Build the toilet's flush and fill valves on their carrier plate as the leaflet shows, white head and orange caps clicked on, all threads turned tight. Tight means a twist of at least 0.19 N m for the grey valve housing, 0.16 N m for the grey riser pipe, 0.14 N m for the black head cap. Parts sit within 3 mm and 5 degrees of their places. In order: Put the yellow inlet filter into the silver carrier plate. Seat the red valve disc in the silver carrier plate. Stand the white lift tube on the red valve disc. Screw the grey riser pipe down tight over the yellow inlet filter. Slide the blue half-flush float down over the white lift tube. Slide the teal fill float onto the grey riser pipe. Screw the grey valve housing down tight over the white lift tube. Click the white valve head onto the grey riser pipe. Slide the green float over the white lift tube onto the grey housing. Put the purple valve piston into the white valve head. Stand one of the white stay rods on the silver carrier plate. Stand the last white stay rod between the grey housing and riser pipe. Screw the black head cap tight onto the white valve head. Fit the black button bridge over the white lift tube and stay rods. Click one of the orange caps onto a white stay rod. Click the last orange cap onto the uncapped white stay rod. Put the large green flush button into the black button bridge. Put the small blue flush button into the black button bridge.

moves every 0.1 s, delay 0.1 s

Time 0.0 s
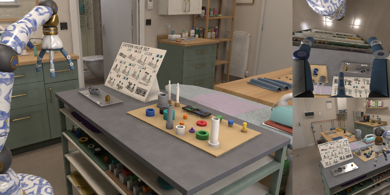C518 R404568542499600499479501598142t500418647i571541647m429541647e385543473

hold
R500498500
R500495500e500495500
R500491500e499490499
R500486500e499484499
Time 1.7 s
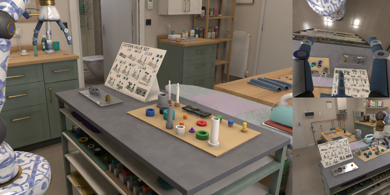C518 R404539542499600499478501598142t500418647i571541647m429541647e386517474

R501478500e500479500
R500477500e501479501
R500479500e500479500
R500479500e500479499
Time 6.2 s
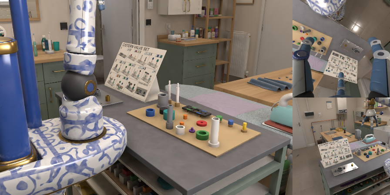C518 R445504555500600499443501582142t500418647i571541647m429541647e453479484

hold
hold
hold
hold
hold
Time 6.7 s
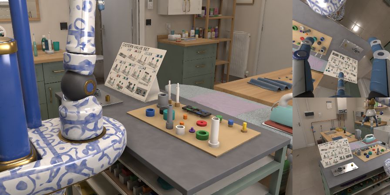C518 R445504555500600499443501582142t500418647i571541647m429541647e453479484

R510506497t500505500i496498500m504498500
R521513494t500510500i491495500m509495500
R534521490t500511500i490494500m510494500
R544527488t500510500i491495500m509495500
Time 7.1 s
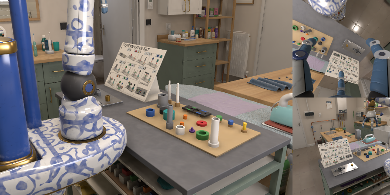C518 R450508553499600499443500582133t500426647i564537647m436537647e452479480

R552531486t500507500i491495500m509495500
R556533485t500506500i491495500m509495500
R557534484t500505500i491495500m509495500
R558535484t500506500i491495500m509495500
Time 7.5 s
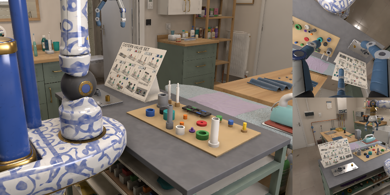C518 R472521547498600499443500582110t500435647i553531647m447531647e448477472

R558535484500501498500t500507500i491494500m509494500
R558534484t500508500i491494500m509494500
R558534484t500508500i490494500m510494500
R558535484t500508500i490494500m510494500
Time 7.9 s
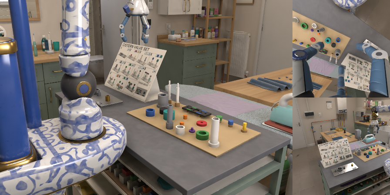C518 R496536539499600500444500583087t500444647i543524647m457524647e450477471

R557535484t500508500i489494500m511494500
R557534485t500508500i489494500m511494500
R557534485t500511500i489494500m511494500
R558535485t500512499i488494499m512494499
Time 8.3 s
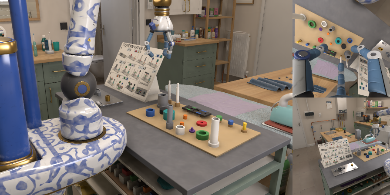C518 R519551531499600499444500583062t500454647i531517647m469518647e460479474

R558535485500501499500t500513499i488494499m512493499
R558535485t500513500i495497500m505497500
R558535485t500512500i496497500m504497500
R558535484t500511500i497498500m503498500
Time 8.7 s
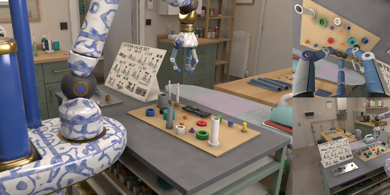C518 R543566524498600499445500583035t500470647i520512647m480511647e476483478

R558535485501500498500t500503499i493496498m507496498
R558535485t500514494i479488489m521488489
R558535485t500503500i500500501m500501500
R558536485t500508497i492496496m508496496
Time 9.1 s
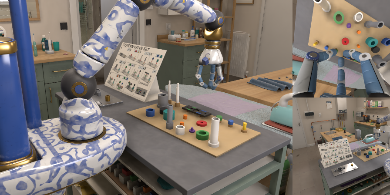C518 R567581516499600500445499583008t500482644i508504642m492504642e495493479

R558536485500501498500t500497503i510506505m490506505
R557535485
R552534486
R547532488
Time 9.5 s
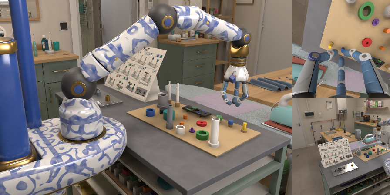C518 R590595508499600500445500584020t500481646i515509646m485509646e514512480

R535526492
R522521495
R511514499
R504509501
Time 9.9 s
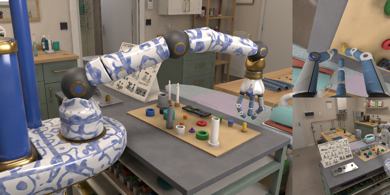C518 R602606504500600500445500584023t500480646i517510647m483510647e525532481

R501504501
hold
hold
hold
hold
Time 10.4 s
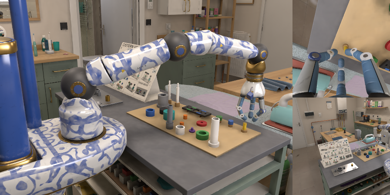C518 R603607504500600500445500584023t500480646i517510647m483510647e525534481

R496499504
R491498507
R491498507500500501500
R494498505
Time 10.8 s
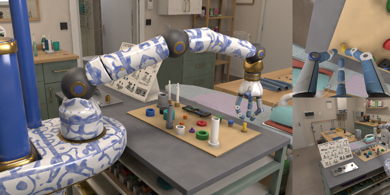C518 R601607506501600500445500584023t500480646i517510647m483510647e524531481

hold
hold
hold
hold
R499508500
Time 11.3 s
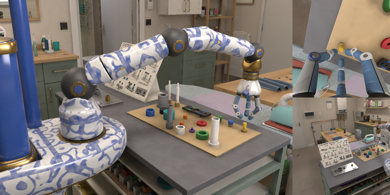C518 R600607507500600500445500584023t500480646i517510647m483510647e524530482

R499516501
R500518501
R500515500t500502500i497498500m502499500
R500510500t500505500i496497500m504498500
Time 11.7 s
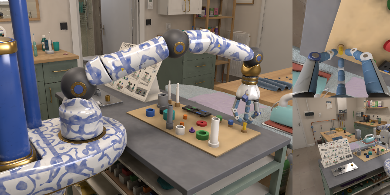C518 R600612507499600500445500584023t500480646i517510647m483510647e524532482

R500506500i495497500
R500503500t500505500i495497500m504497500
Rt500505500i495497500m504497500
Rt500505500i495497500m504497500
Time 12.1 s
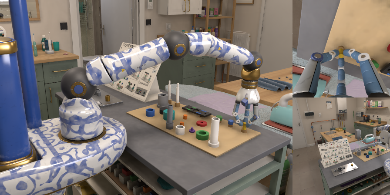C518 R600615507500600500445500584013t500485646i512507647m487508647e525533482

Rt500502499i497498498m503499498
Rt500505497i492495495m508496495
Rt500509494i487493491m513493492
R500498500t500510494i486492491m514492492
